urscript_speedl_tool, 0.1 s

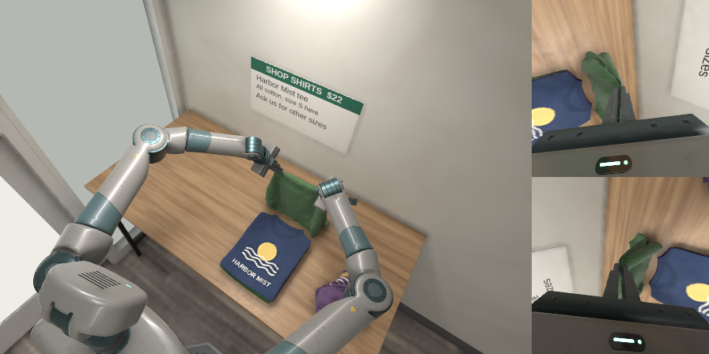R 278 1017 727, 15 84 52, -49 52 -70, 7. L 93 1016 855, 44 84 32, 49 -52 70, 4. Base. Camera 1319, 3 78 63, 100 -4 0

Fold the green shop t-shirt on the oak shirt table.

speedl(in_tool([-0.004, 0.097, -0.038, -0.11, 0.01, 0.01]), a=5) # right
rq_move(244) # right
speedl(in_tool([-0.006, -0.101, -0.031, 0.10, 0.00, -0.03]), a=5) # left
rq_move(255) # left
set_base([0.000, 0.000, 0.00])
